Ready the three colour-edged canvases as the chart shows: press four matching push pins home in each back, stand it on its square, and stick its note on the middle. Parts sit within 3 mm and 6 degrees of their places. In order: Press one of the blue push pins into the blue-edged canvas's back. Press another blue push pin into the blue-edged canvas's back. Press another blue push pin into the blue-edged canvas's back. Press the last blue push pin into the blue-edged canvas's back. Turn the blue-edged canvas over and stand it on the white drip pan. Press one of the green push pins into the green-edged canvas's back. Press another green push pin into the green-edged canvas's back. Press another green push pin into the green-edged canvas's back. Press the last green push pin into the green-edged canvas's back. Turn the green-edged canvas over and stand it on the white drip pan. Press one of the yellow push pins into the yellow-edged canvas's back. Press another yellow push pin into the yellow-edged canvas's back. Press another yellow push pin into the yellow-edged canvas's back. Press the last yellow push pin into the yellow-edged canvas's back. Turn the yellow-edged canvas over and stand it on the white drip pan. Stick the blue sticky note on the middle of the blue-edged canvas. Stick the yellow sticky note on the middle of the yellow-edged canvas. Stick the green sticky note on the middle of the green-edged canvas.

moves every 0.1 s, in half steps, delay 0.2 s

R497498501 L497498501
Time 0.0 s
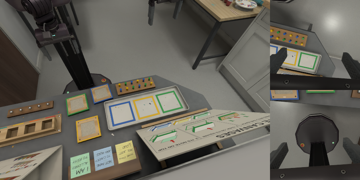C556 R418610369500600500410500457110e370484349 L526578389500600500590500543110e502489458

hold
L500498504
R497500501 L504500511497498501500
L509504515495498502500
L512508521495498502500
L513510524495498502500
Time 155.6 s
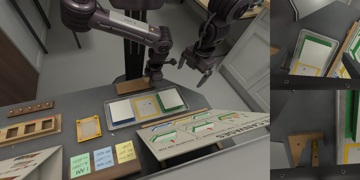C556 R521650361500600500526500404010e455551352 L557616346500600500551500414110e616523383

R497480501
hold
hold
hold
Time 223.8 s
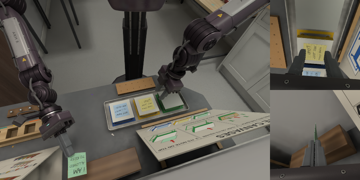C556 R448621267551534421425562477000e385556381 L526631331475597493528500404036e601528367

R544490566 L572498524500500500540
R563492575 L588500529500500500540e553496557
R570494574 L590500530499500502538
R573498571 L583500525e550516569
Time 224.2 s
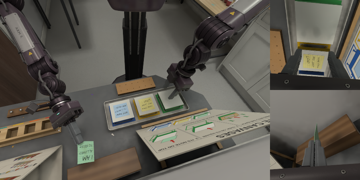C556 R455619278551534421425562478000e382556385 L538631335475597493528500404059e609528374

R575500567499500497500 L563500520e535516553
R578502566 L542500515e518510532
R577502563 L519500506
R578502564e524524480 L505500502
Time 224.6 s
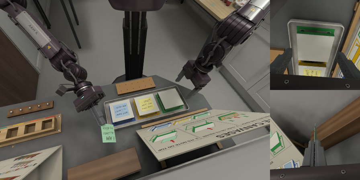C556 R472619293551533421425562478000e382558387 L554631339474596493528500404090e620530389

R579502563
R579502563501502498500
R579506563
R580506561e549544479
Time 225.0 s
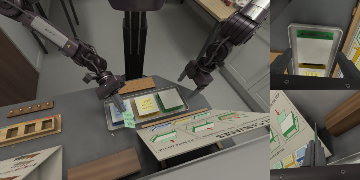C556 R490620306551533421425563478000e387564383 L556631340475596493528500404090e621530391

R580508561e556544477
R578510560e563550483
R580512561e569552489
R580512561499500497500e576552493
